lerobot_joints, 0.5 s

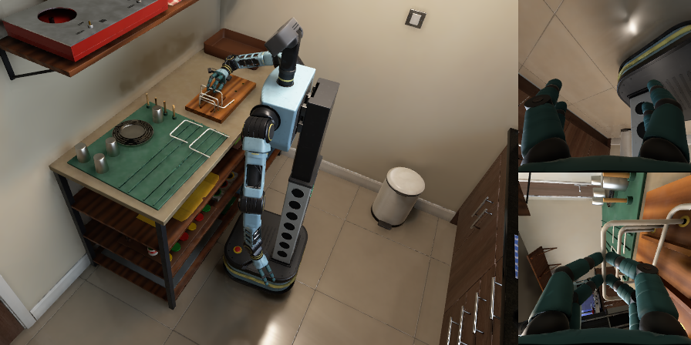R joints 45 63 -66 64 -19 81 -112, 487 -287 970, 11 97 -20, -2 -20 -98, 0, tips 18 -8 130, 19 8 131, -19 8 131, -19 -8 130. L joints -12 33 -76 43 -122 17 -21, -63 328 481, -31 -5 -95, 70 -68 -19, 112, tips 19 66 131, 19 -66 131, -19 -66 131, -19 66 131. Torso joints 746. Base. Camera -207 1277 2128, 17 -68 -72, -94 -33 10
{"right_j1.pos": 45.5, "right_j2.pos": 62.6, "right_j3.pos": -65.9, "right_j4.pos": 63.6, "right_j5.pos": -18.9, "right_j6.pos": 80.7, "right_j7.pos": -111.8, "right_grip.pos": 0, "right_thumb_x.pos": 18.3, "right_thumb_y.pos": -8.1, "right_thumb_z.pos": 130.4, "right_index_x.pos": 18.6, "right_index_y.pos": 8.5, "right_index_z.pos": 130.5, "right_middle_x.pos": -18.6, "right_middle_y.pos": 8.1, "right_middle_z.pos": 130.9, "right_ring_x.pos": -18.6, "right_ring_y.pos": -8.3, "right_ring_z.pos": 130.5, "left_j1.pos": -12.2, "left_j2.pos": 32.6, "left_j3.pos": -75.9, "left_j4.pos": 42.6, "left_j5.pos": -122.1, "left_j6.pos": 16.6, "left_j7.pos": -21.4, "left_grip.pos": 100, "left_thumb_x.pos": 18.6, "left_thumb_y.pos": 66.1, "left_thumb_z.pos": 131.0, "left_index_x.pos": 18.6, "left_index_y.pos": -66.1, "left_index_z.pos": 131.0, "left_middle_x.pos": -18.6, "left_middle_y.pos": -66.1, "left_middle_z.pos": 131.0, "left_ring_x.pos": -18.6, "left_ring_y.pos": 66.1, "left_ring_z.pos": 131.0, "t1.pos": 746.3, "forward.pos": 0.0, "left.pos": 0.0, "turn_left.pos": 0.0}

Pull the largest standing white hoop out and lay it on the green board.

{"right_j1.pos": 46.7, "right_j2.pos": 65.8, "right_j3.pos": -64.8, "right_j4.pos": 67.3, "right_j5.pos": -18.7, "right_j6.pos": 80.7, "right_j7.pos": -108.8, "right_grip.pos": 0, "right_thumb_x.pos": 18.3, "right_thumb_y.pos": 2.4, "right_thumb_z.pos": 125.9, "right_index_x.pos": 18.6, "right_index_y.pos": -8.0, "right_index_z.pos": 122.3, "right_middle_x.pos": -18.6, "right_middle_y.pos": -9.2, "right_middle_z.pos": 122.2, "right_ring_x.pos": -18.6, "right_ring_y.pos": 8.5, "right_ring_z.pos": 121.6, "left_j1.pos": -12.2, "left_j2.pos": 32.6, "left_j3.pos": -75.9, "left_j4.pos": 42.6, "left_j5.pos": -122.1, "left_j6.pos": 16.6, "left_j7.pos": -21.4, "left_grip.pos": 100, "left_thumb_x.pos": 18.6, "left_thumb_y.pos": 66.1, "left_thumb_z.pos": 131.0, "left_index_x.pos": 18.6, "left_index_y.pos": -66.2, "left_index_z.pos": 131.0, "left_middle_x.pos": -18.6, "left_middle_y.pos": -66.2, "left_middle_z.pos": 131.0, "left_ring_x.pos": -18.6, "left_ring_y.pos": 66.2, "left_ring_z.pos": 131.0, "t1.pos": 746.3, "forward.pos": 0.0, "left.pos": 0.0, "turn_left.pos": 0.0}
